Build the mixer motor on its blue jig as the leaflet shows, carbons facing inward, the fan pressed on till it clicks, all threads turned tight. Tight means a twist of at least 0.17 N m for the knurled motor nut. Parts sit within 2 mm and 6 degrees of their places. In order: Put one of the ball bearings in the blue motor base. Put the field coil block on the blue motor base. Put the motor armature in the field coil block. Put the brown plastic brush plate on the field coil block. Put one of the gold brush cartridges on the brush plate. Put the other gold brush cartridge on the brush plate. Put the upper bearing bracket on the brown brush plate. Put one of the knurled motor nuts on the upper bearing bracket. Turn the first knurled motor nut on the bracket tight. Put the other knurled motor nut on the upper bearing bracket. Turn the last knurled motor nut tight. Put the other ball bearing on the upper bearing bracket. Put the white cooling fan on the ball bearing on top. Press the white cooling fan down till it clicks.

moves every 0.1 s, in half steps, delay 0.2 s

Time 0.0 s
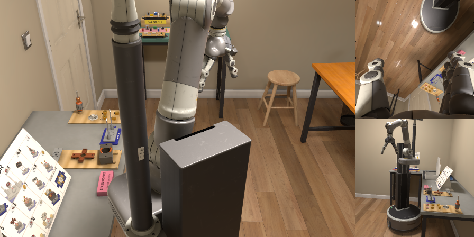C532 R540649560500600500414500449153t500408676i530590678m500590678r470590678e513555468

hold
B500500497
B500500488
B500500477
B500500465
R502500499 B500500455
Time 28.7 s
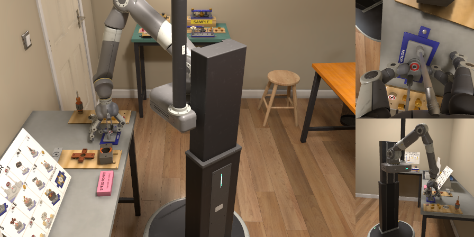C532 R417753620502600498402501479025t500475658i530595676m500523659r470598675e452592632

Ri500520488r500520487
Ri500517488m500502500r500514490
R501498502r500509493
R501488502i500507494r500505495
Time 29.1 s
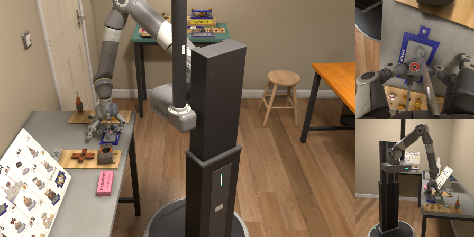C532 R418753620502600498402501479036t500470657i530614665m500528660r470617663e451592632

R501478502i500504497r500503497
R500474500
R499476498i500501499
R500486500r500501499
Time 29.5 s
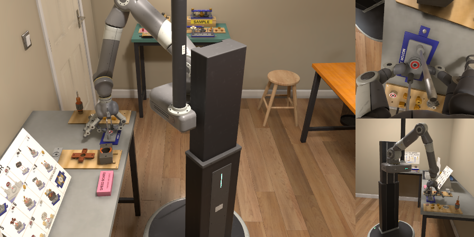C532 R418750621502600498402501479037t500469658i530624657m500529660r470623658e454589633

hold
hold
hold
hold
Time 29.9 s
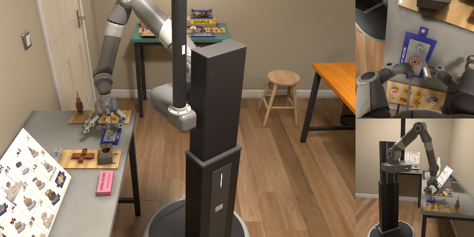C532 R418747621502600498402501479037t500469658i530624657m500529660r470625657e456588633

Rt500498503m500503503
Rt500486513m500515513
Rt500465520m500537519
Rt500451516m500546515
Rt500456507m500539506
Rt500472500m500527499
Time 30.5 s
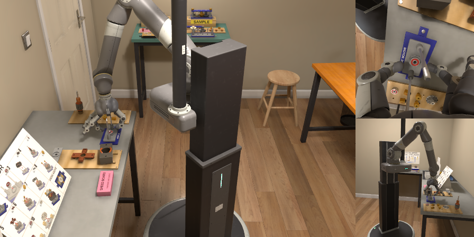C532 R418747621502600498402501479085t500447674i530624657m500555677r470625657e456588633

Rt500484497
Rt500493498
hold
R501496494t500507500m500491500
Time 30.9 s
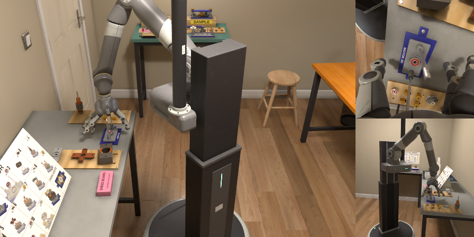C532 R418747621502600498402501479153t500408676i530624657m500590678r470625657e456588633

R502488486t500511500m500488500
R503480465501502502500t500511499m500489499
R503474436t500509499m500490499
R506472411501504502500t500507499m500489499
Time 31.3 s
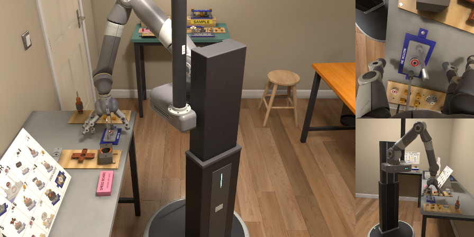C532 R418745617501600498402501480138t500418677i530624657m500579678r470625657e456585630

R506470395501504502500t500507500m500488500
R507472393501504502500t500507500m500487500
R507474393501504502500t500507500m500487501
R507482403500504500500t500507499m500487500
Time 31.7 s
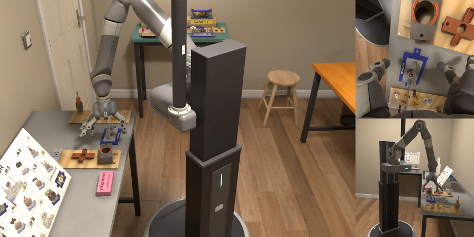C532 R419738595499600499402499483115t500426676i530624657m500565678r470625657e456579613

R505490419t500508499m500488500
R503502446500502500500t500509500m500490500
R502512473t500509500m500495500
R501514489t500510500m500497500
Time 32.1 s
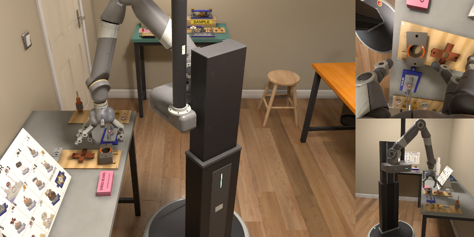C532 R420736578499600500401499485094t500434676i530624657m500551678r470625657e455577600

R500506497498500501500t500510500m500498500
Rt500510500
Rt500499500m500496500
Rt500509499i500496504m500481497r500496504
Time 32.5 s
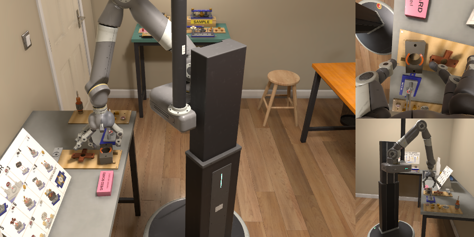C532 R420738576499600500401499485080t500444676i530624657m500547678r470625657e454578599

Rt500501500i500501500m500498500r500500501
Rt500514499i500497503m500487498r500496503
Rt500502500i500501499m500510501r500501499
Rr500503497
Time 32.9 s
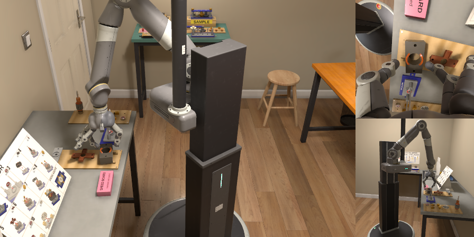C532 R420738576499600500401499485065t500449676i530624658m500538677r470624658e454578599

Rr500505496
Ri500502498r500505496
Rr500503497
R500492500i500503497
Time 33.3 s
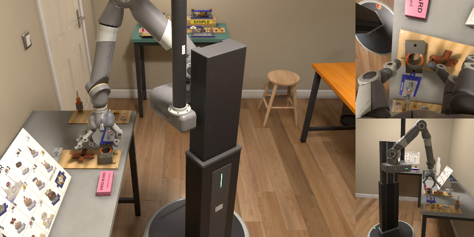C532 R420738576499600500401499485070t500452676i530623659m500545678r470623659e454578599

R500488500r500502498
R501498502
R501512502
hold
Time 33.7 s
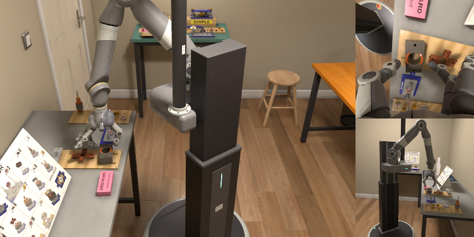C532 R420736576499600500401499485071t500452676i530622659m500546678r470622659e455577599

hold
hold
hold
hold
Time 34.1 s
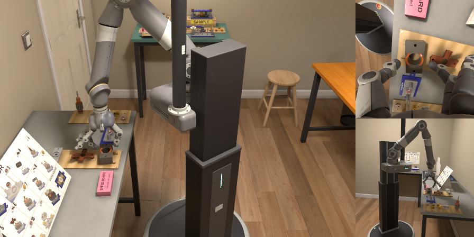C532 R420738576499600500401499485071t500452676i530622659m500546678r470623659e454578599

R499510498t500505500i500502498m500495500r500502498
R500520500
R500530500500498500500m500495500
R500538500t500505500i500503497m500495500r500502498
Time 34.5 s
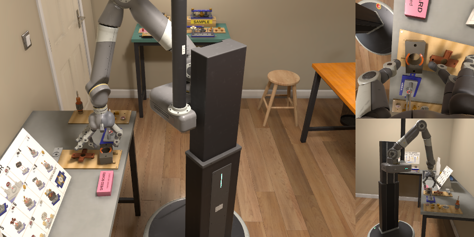C532 R420739576499600500401499485067t500453676i530622660m500544678r470623659e452580598

R502532499t500505500m500495500
R500520500t500505500m500495500
Rt500505500m500495500
Rt500501500m500495500
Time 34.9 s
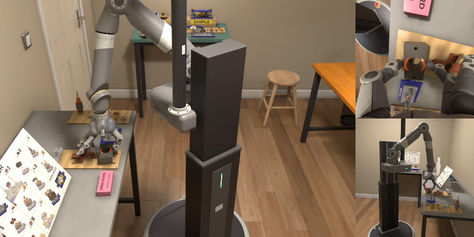C532 R420746576499600500401499484056t500459676i530621660m500538678r470622660e448584595

Rt500504500i500503497m500493499
Rt500513497i500500499m500480494r500499500
Rt500523494i500497503m500467489r500496503
Rt500525493i500494505m500465487r500493506
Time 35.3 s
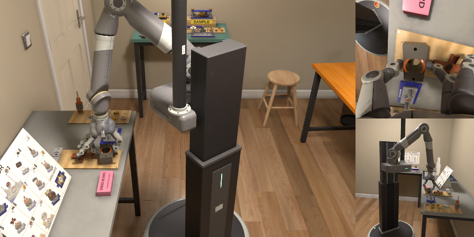C532 R420747576499600500401499484051t500461676i530620662m500535678r470621661e448584595

Rt500525493i500494505m500463487r500494504
Rt500525493i500493505r500496503
Rr500496503
Ri500496503r500494504
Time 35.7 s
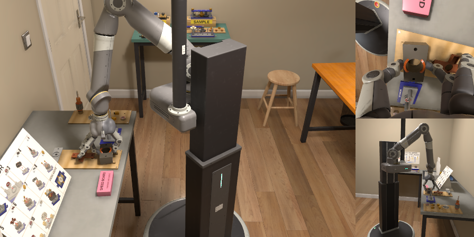C532 R420747576499600500401499484049t500462676i530612667m500535678r470611668e448584595

R501486502i500495503r500497502
R501468502
R499438506i500499501m500463486r500499500
R500406513500502500500i500497501
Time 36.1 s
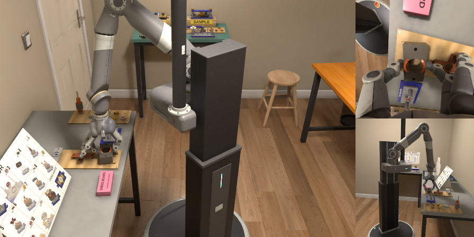C532 R420745576499600500401499485050t500462676i530606671m500535678r470607671e449583596

R500396528500504500500r500498501e575444556
R499400544500504500500i500498501r500495503e576450554
R499414562500506500500i500495502r500494503e571460551
R495428578500508500500e563472544
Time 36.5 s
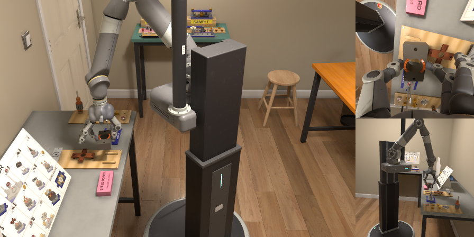C532 R420725582498600500401498487049t500462676i530603673m500535678r470605672e465570606

R494446589499510498500e552484540
R493460597499512498500i500495502r500497501
R494470599500512500500
R495474596500510500500r500496501
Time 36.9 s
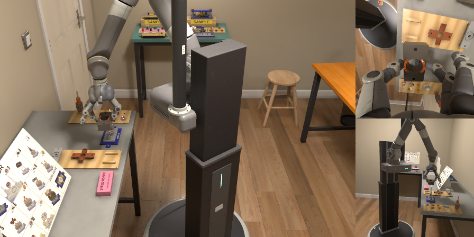C532 R418713604499600500400499495049t500462676i530597675m500535678r470598675e477565616

R495484581500508500500
R496494562500508500500
R499504534
R500508513
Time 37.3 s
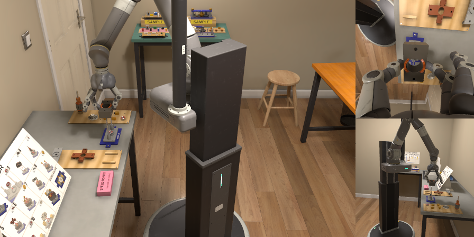C532 R418711619499600499400499501049t500462676i530595676m500535678r470595676e481565623

R501504502503500500500
hold
hold
hold
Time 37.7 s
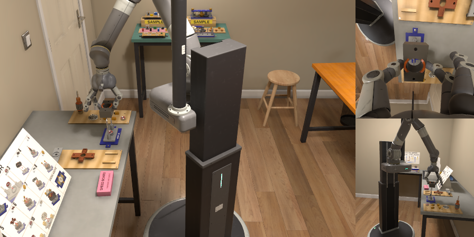C532 R418713621499600500400499501049t500462676i530595676m500535678r470595676e479566623

hold
R500496500
R502498499500500503500
R502500499498500504500
R502500499
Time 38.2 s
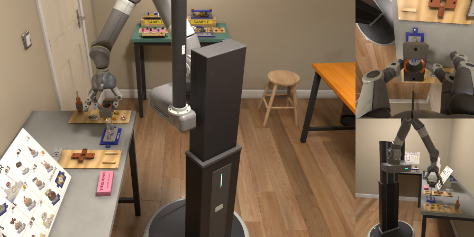C532 R417714621499600500400499501049t500462676i530595676m500535678r470595676e479566624

R501502502
R500504500
R500504500
hold
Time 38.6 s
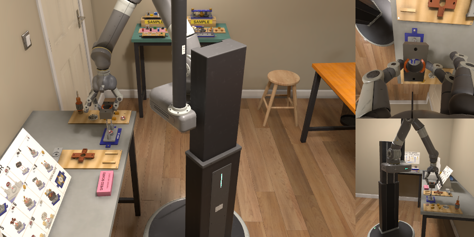C532 R417716621497600499400497501049t500462676i530595676m500535678r470595676e478567624

R502494499
R502494499
hold
hold
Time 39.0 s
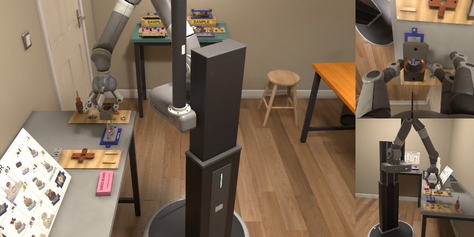C532 R417717621497600499400497501049t500462676i530595676m500535678r470595676e477568625

R503504500
R503520500
R500540500
R500554500
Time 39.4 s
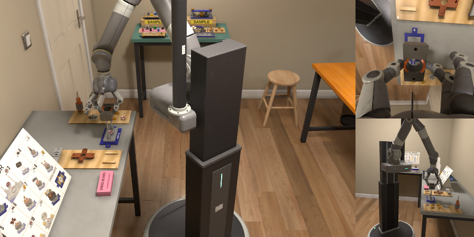C532 R418720621497600499400497501049t500462676i530595676m500535678r470595676e475569625

R502562499
R502560499
R500546500
R500526500
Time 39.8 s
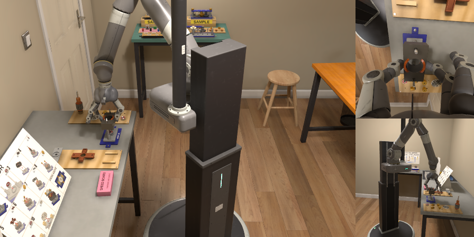C532 R418735621497600499400497501049t500462676i530595676m500535678r470595676e464577627

R503508500
hold
hold
R502502499t500522494m500466488r500500501
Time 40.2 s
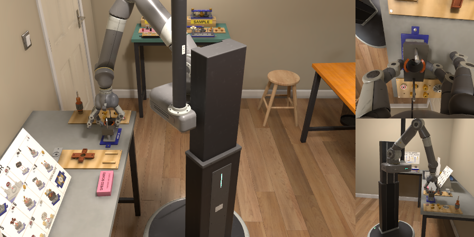C532 R418739621497600499400497501049t500462676i530595676m500535678r470595676e460580627

Rt500510498m500484496r500500501
Rt500499500m500500501r500499500
Rt500498500m500501500r500499500
Rt500497500m500502500r500500499
Rt500496500m500503499
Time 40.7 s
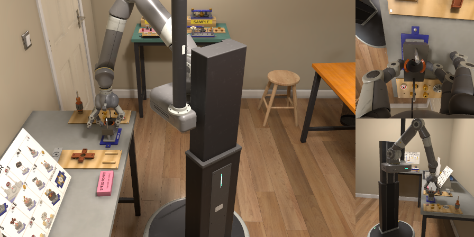C532 R418739621497600499400497501054t500460676i530595676m500537679r470594676e460580627

Rt500492500i500511494m500507499r500512494
Rt500494500i500517491r500516491
Ri500517490m500504500r500521488
Rt500499500i500515490
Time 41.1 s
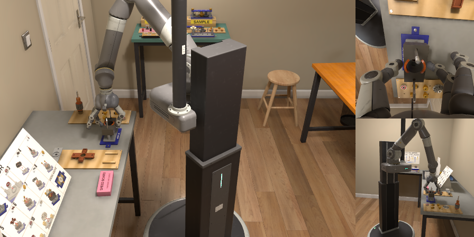C532 R418739621497600499400497501065t500455676i530604672m500543678r470603671e460580627

Ri500513490r500511493
R500486500r500509493
R500470500i500507495
R501464502i500504497
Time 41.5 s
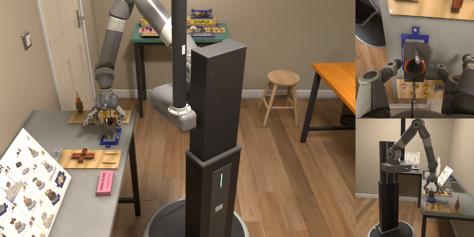C532 R418738621497600499400497501067t500454676i530620660m500544678r470621661e461579627

R500466500r500502498
R500478500
Ri500502498
hold
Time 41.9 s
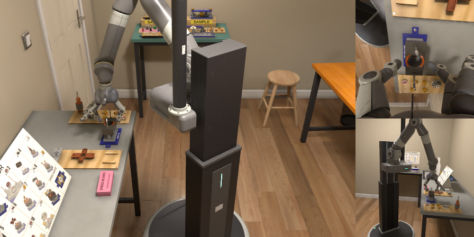C532 R418731621497600499400497501067t500454676i530622659m500544678r470624657e466575626

Ri500504496
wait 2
R498484501t500506500i500503497m500494500
R498466504t500512500m500488500
R493438511500498500500t500512500i500503497m500488500
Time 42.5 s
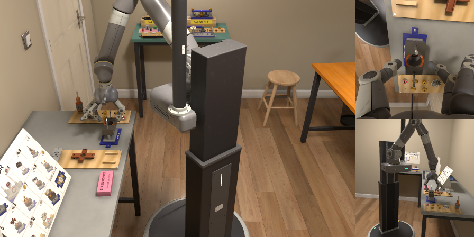C532 R417730621497600499400497501065t500455676i530622660m500543678r470625657e467574627

R482420519500496500500t500501500m500499500
R461422541498492501500t500507499i500502498m500490498r500497502
R443440563498488501500t500503500i500504497m500496500r500501500
R427468578500486500500t500505500r500501499
